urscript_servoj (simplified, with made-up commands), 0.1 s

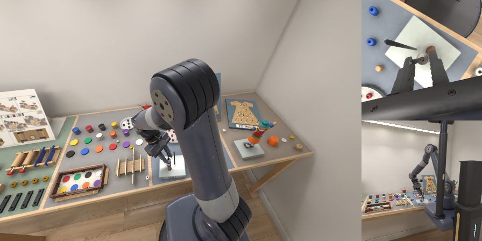R joints -31 33 100 -7 72 -12, 333 134 99, -31 -32 -89, -72 69 0, 25. Torso joints 476. Base. Camera 18 138 700, 66 -14 -74, -21 -98 0
servoj([-0.5417, 0.5799, 1.7489, -0.1241, 1.2635, -0.2038])
rq_move(197)
set_torso([0.476])
set_base([0.000, 0.000, 0.0000])

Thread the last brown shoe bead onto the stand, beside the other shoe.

servoj([-0.5266, 0.6014, 1.6589, -0.0956, 1.3421, -0.1806])
rq_move(132)
set_base([0.000, 0.000, 0.0001])
